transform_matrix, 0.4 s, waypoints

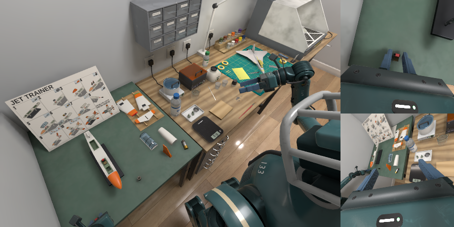R 429 -145 1109, 48 70 -53, 56 -71 -43, 110. L 265 599 811, 52 16 -84, 29 -96 0, 28. Base. Camera 91 378 1582, 55 -28 -78, -42 -91 2
right matrix: 0.674 0.557 0.485 0.429 0.087 -0.712 0.697 -0.145 0.733 -0.427 -0.529 1.109; gripper: 0.110
left matrix: 0.807 0.288 0.516 0.265 0.240 -0.958 0.160 0.599 0.540 -0.005 -0.841 0.811; gripper: 0.028
base: 0.000 0.000 0.000

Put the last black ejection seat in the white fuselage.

left matrix: 0.806 0.288 0.516 0.265 0.240 -0.958 0.160 0.600 0.541 -0.005 -0.841 0.811; gripper: 0.000
